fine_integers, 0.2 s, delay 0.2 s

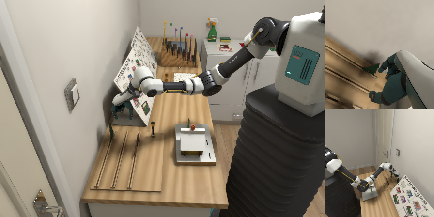R 515 -474 143, 0 3 -100, 84 -55 -1, 31, tips 15 14 124, 15 76 125, 6 43 74, -10 40 66, -21 39 60. Base. Camera 810 381 810, -42 -70 -57, -86 51 0
51481,-47377,14337,-27388,-14821,-307,3131,1461,1366,12440,1482,7645,12533,624,4348,7435,-972,4016,6601,-2113,3899,5957,0,0,0

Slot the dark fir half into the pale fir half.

56823,-51027,13740,-27643,-14804,-60,1218,1454,2867,12433,1493,6402,12544,644,4312,7457,-976,4026,6599,-2090,3890,5960,9,-5,1
